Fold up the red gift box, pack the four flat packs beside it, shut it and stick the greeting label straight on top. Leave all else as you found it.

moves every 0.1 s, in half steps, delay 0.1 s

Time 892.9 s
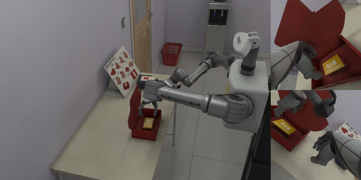C533 R537771632496600506401495514029t515528634i525574635m507574635r489574631e636722678 L510767587492596474600507493065t512490634i525408635m507409635r489408631e516679521

R484510420491504499500 L459442367553504478500e460482257
R486510423491504499500 L447472364553502478500e492508249
R487512426490504501500 L440498366552502479500e524530254
R488512427488504499500 L431522380552504479500e551550276
R488510427488504499500 L423544398552504479500e561560322
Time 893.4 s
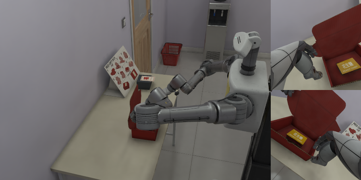C533 R532774612497600497402497518029t515528634i525574635m507574635r489574631e624734670 L499754556509597522599493490065t512490634i525408635m507409635r489408631e510675458

R487510433488506499500e474522478 L425558426542502484500e548558388
R488508442488506499500e470526463 L431562459527500492500e525554452
R494518462491504499500 L432554491523496491500
R500532486 L431540514526492483500
R503536499 L430524525528488480500
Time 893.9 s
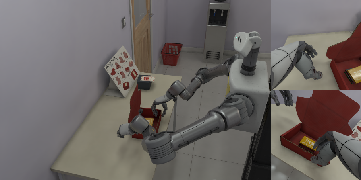C533 R529778595497599487403500523029t515528634i525574635m507574635r489574631e616743660 L480767542522583552597484484065t512490634i525408635m507409635r489408631e519689433

R503534502 L433520528528488480500
R503530499 L446514534522490486500
R503530499 L464504543
R504522501 L482500538
R503508502
